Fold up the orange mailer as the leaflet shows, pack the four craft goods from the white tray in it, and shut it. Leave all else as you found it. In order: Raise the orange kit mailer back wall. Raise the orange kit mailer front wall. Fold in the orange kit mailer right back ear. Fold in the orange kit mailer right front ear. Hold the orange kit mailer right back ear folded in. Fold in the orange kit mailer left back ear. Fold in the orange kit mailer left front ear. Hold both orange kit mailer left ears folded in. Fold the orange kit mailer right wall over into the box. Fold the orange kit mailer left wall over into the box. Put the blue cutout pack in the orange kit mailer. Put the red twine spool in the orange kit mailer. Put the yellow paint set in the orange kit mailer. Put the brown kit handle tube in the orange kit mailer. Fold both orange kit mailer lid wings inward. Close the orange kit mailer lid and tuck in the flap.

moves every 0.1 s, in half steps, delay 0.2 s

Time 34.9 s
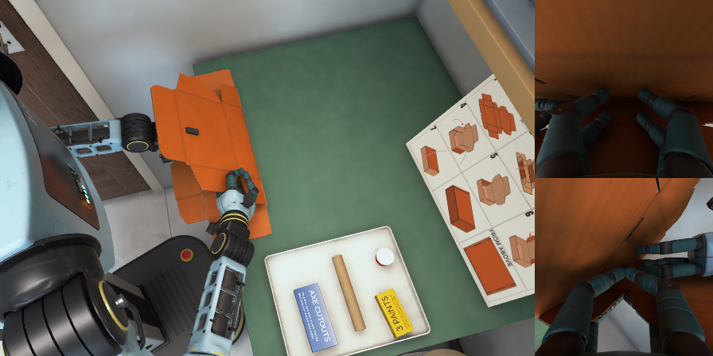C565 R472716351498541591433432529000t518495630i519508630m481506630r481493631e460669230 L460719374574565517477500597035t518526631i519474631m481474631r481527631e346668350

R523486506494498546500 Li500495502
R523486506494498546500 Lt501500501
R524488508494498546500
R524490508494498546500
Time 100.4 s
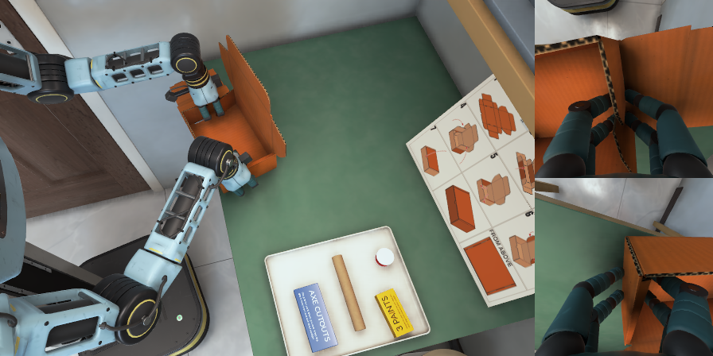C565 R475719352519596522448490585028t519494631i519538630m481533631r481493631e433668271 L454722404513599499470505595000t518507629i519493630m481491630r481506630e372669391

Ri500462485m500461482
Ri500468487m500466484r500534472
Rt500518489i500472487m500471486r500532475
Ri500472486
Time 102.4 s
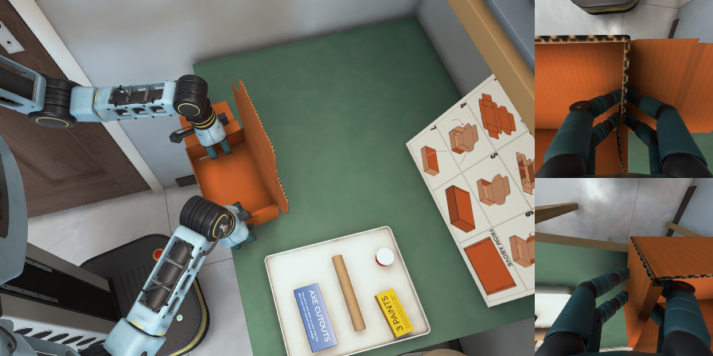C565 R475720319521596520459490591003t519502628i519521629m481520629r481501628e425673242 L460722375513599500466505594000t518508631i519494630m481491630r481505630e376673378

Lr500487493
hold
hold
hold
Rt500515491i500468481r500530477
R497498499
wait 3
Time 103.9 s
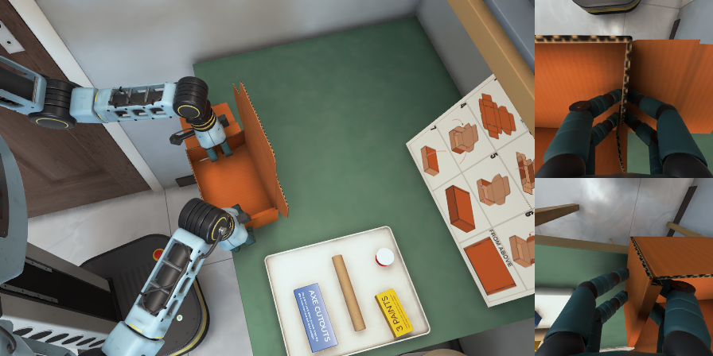C565 R475720318522596520460490591004t519500629i519521629m481520630r481500629e425673241 L460722374513599499466505594001t518509630i519492630m481489630r481507630e376673377

Rt500501500m500495498r500506497 Lt501515501i500486500m500495500r500510500
Rt499500500i500496499m500496499r500505498 Lt501514502i500491501m500498501
Ri500496499r500504498 L496486502t500511503i500498501
Rt500499500i500497499m500496499 L498452501t500503502i500503500m500501500r500497500
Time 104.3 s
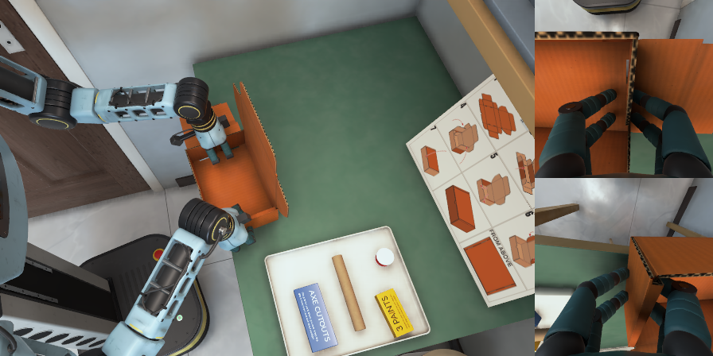C565 R475720318521596520460490591006t519500629i519523629m481522630r481500630e425673241 L460722374513599499466505594023t519518629i519479630m481480630r481519631e376673377

Rm500497499 L498418501500500500500t500494499i500509498m500507498r500492498
Rr500503498 L499394498t500490497i500510497m500509497r500490497
Ri500498499 L505396484496498500500t500492498i500508498
Ri500498500 L522416455487496500500m500504499r500497499
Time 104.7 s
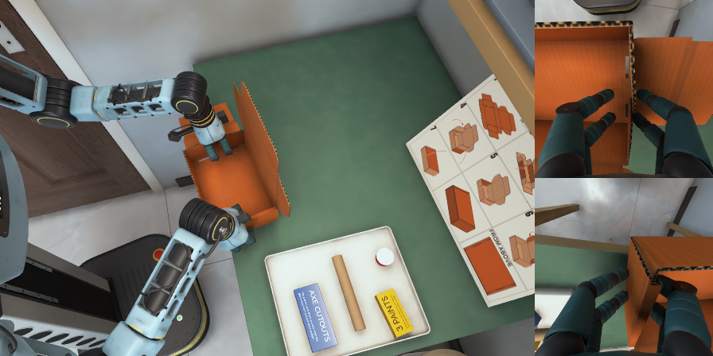C565 R475720318521596520459490591007t518499629i519523629m481522630r481499630e425673241 L460713374514599499466505594021t519520630i519483630m481483630r481516630e378672378

L538442425479496499500t500504502i500493503m500493503r500508503
Rm500498500r500503499 L551468401472494498500i500492503r500509503
L558484388469494496500i500493502m500493502e549486437
L560494383467494497500e545484435
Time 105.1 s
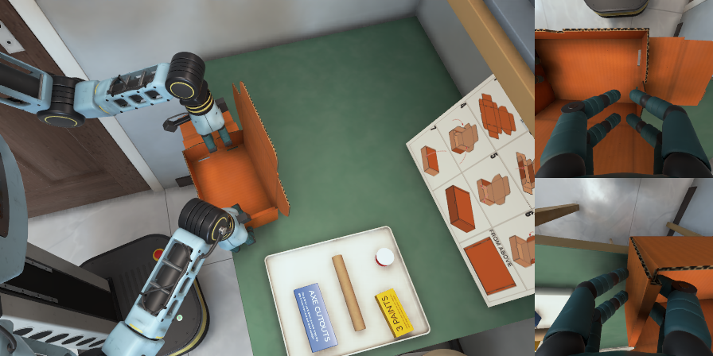C565 R475720318521596520459490591007t518499629i519523629m481522630r481499629e425673241 L464700366514599492464512592016t519517630i519485630m481485630r481515630e385670374

Rt500503500i500496499m500495499r500506498 L559498381466494495500
Rt500505499i500498500m500493498r500509496 L559500381466494495500e542478459
L558506393470494495500e539476476
Rm500492498 L553522413480496496500e538472492
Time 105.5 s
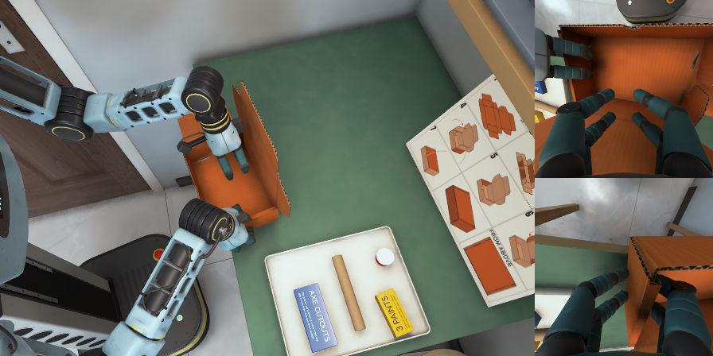C565 R475720318521596520459490591007t518499629i519523629m481522630r481499630e425673241 L473699348515596477461528588023t519520631i519480631m481480631r481519631e391668366

Rt500502499i500496499r500507497 L542530441487496497500e531476495
L524522468
hold
L501502497
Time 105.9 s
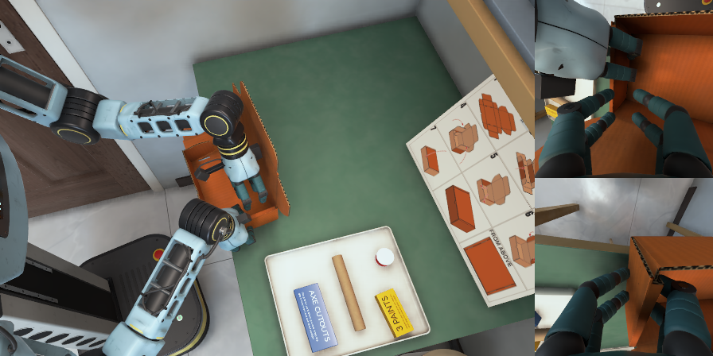C565 R475720318521596520459490591006t518501629i519524630m481522630r481501630e425673241 L482702332517592465459539583024t519520631i519480631m481480631r481520631e398664363

hold
hold
hold
hold
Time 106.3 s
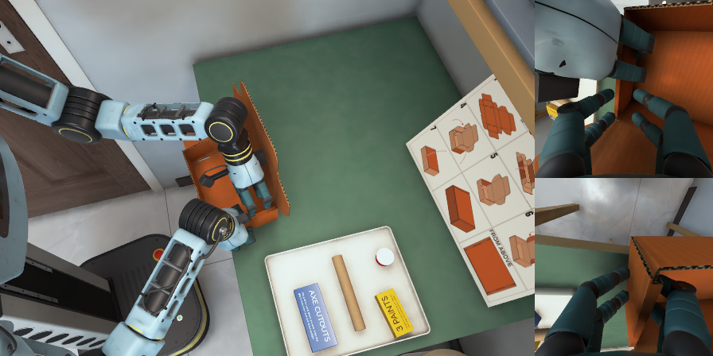C565 R475720318521596520459490591006t518501629i519524630m481522630r481501630e425673241 L484704331518591464459541582024t519520631i519480631m481480631r481520631e399663362

hold
hold
L496498502
hold
L496498502
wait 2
L497512499
L497524499500498500500
L496530500
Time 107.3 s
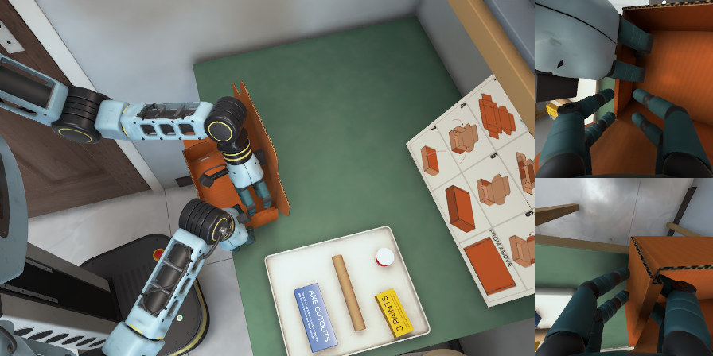C565 R475720318521596520459490591006t518501629i519524630m481522630r481501630e425673241 L483704331518591464459541582024t519520631i519480631m481480631r481520631e398663363

L495528503
L496526504
L494526505
L496526504
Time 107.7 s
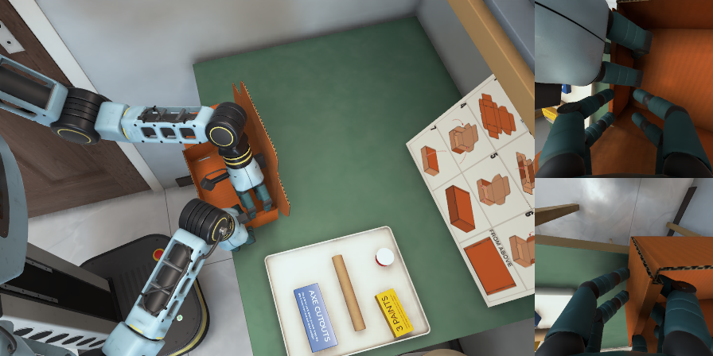C565 R475720318521596520459490591006t518501630i519524630m481522630r481501630e425672241 L483708331519591464459541581024t519520631i519479631m481479631r481520631e397664363

hold
Li500504500m500504501
Lm500505501
Li500506499m500506501
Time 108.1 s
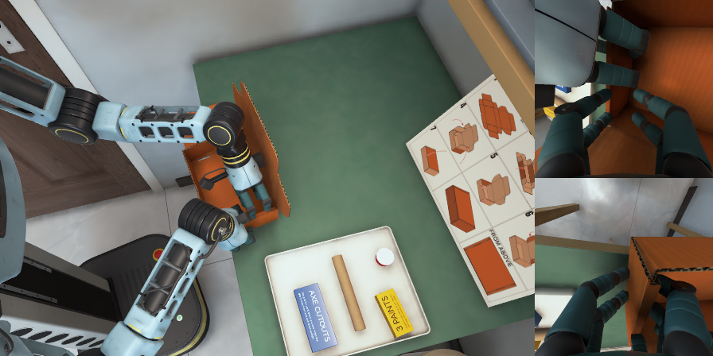C565 R475720318522596520460490591006t518501630i519523630m481522630r481500630e425672241 L483708331520590462459543581027t519520631i519476631m481476631r481520631e397664363

Li500507499m500508500
Rm500493498 Li500508499
Li500508499m500509500
L498514501t500503500i500505499m500506500r500504500
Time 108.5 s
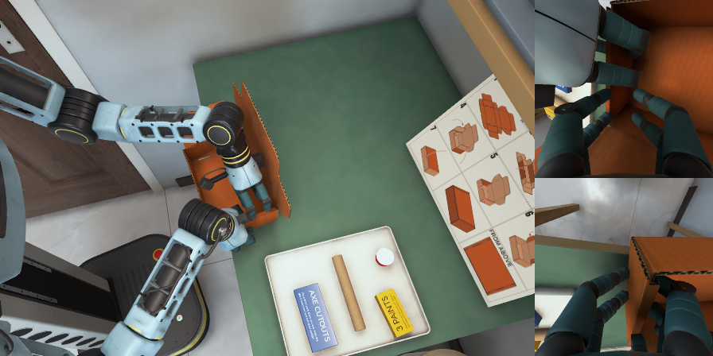C565 R475720318522596520460490591006t518501630i519523630m481522630r481500630e425673241 L483708331521590462459543580027t519520631i519476631m481476631r481520631e397664363

L499502498i500504499
L495482503r500503500
L485454514
Rm500492498 L471432535
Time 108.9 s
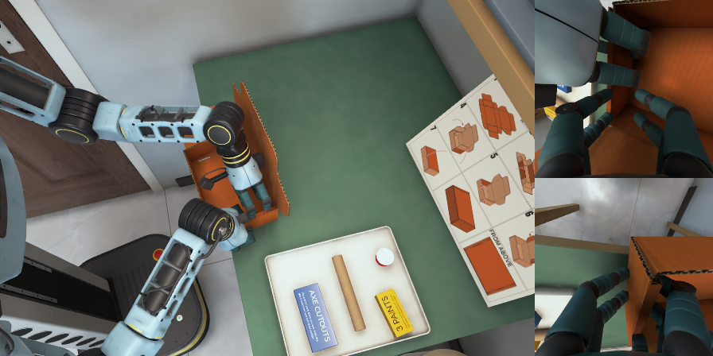C565 R475720318521596520459490591006t518501629i519523630m481522630r481501630e425673241 L483708331519591463459542581028t519522631i519479631m481478631r481523631e397664363

L450428556i500498500m500497500
L448444557i500497500
L463468541i500497500m500496500
hold
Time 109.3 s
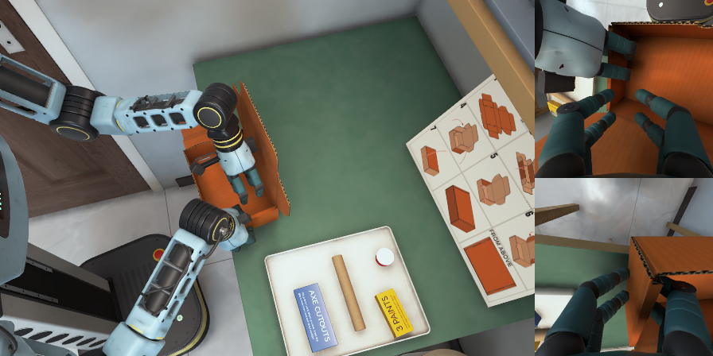C565 R475720318521596520459490591006t518501629i519524630m481522631r481501630e425673241 L478698337519591464458541581027t519523631i519480631m481480631r481523631e395666366

hold
hold
hold
hold
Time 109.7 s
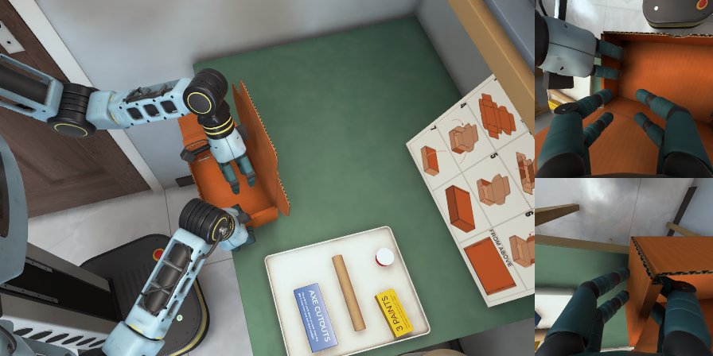C565 R475720318521596520459490591006t518501629i519524630m481522631r481501630e425673241 L475696341519591464458541581029t519523631i519478631m481477631r481523631e392667369

Rt500501499i500498499m500496499r500503498 L471498532503500496500t500510500i500489500m500490500r500510500
R498494501t500499500i500499500m500501500r500501500 L447496565504500491500
R498464501t500498500i500502500m500502500r500498500 L429494590508500489500
R496428502t500496500i500504500m500504500r500496500 L422492598510502488500m500496500e420526545
R497406504498500501500t500484501i500511500m500510500r500483500 L421494600510502488500
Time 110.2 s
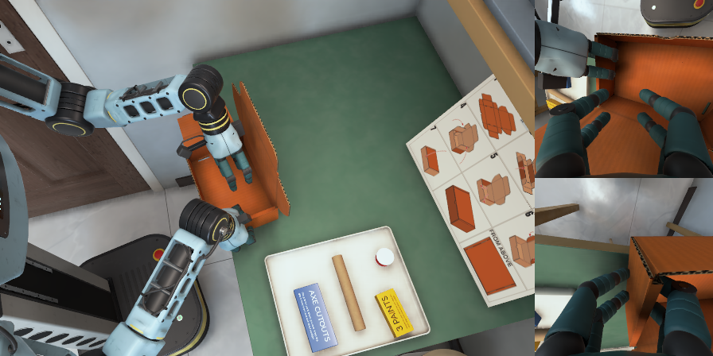C565 R475720318521596520459490591007t518501629i519524630m481523631r481501630e425673241 L472696345520591465459540582043t519530631i519471631m481471631r481529631e388669371

R500404509494502505500t500482501m500508500r500481500 L422494598510502488500
R506432526486502516500t500486501i500504501m500503500r500485501 L422494598510502488500
R512460541477504525500i500497501m500496501 L426494593508502489500
R514482554471504532500i500493501m500493501 L447496567505500493500
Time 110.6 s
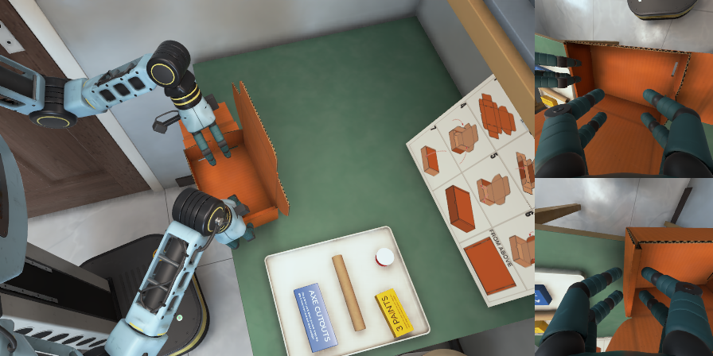C565 R475707319521596519460491591029t518487630i519532630m481531631r481488631e428672243 L460694362527591469462539584049t519532631i519467631m481468631r481533631e374673379

R512490555471504530500i500491500m500491500 L470498538
R506494539479502522500i500490500m500492499 L488498513502500499500
L496498502
R500496504497500504500m500497500
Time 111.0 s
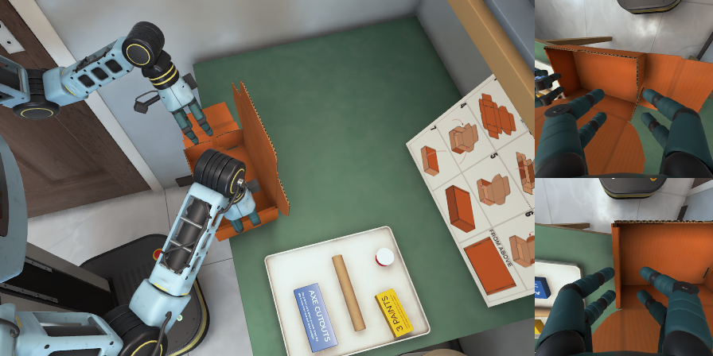C565 R477702327503600503463499593029t518481631i519526631m481524631r481480631e439667263 L450694375532591472464538585049t519533631i519467631m481467631r481533631e362673385

hold
hold
hold
hold
